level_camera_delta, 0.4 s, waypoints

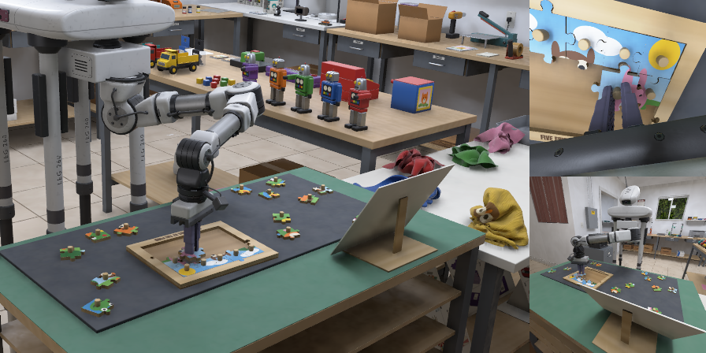R -132 702 1487, 0 100 0, -43 0 -90, 10. Base. Camera 750, 2 33 94, 100 -5 0

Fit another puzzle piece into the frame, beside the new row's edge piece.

R500505501500500500490
